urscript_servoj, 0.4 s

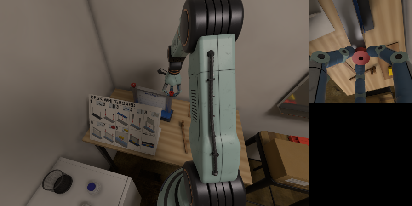R joints 37 29 101 4 46 68, 400 -304 233, 0 0 -100, -30 -95 0, 25, tips 0 -20 146, 18 11 146, -18 10 146. Torso joints 315. Base. Camera 27 159 805, 50 -44 -75, -66 -75 0
servoj([0.6444, 0.5112, 1.7610, 0.0614, 0.8073, 1.1894])
rq_move(210)
set_thumb([0.000, -0.020, 0.146])
set_index([0.018, 0.011, 0.146])
set_middle([-0.018, 0.010, 0.146])
set_torso([0.315])
set_base([0.000, 0.000, 0.0000])

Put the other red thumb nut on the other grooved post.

servoj([0.6464, 0.5152, 1.7573, 0.0682, 0.8077, 2.1184])
rq_move(237)
set_thumb([0.000, -0.011, 0.143])
set_index([0.008, 0.005, 0.141])
set_middle([-0.008, 0.006, 0.142])
set_base([0.000, 0.000, -0.0001])
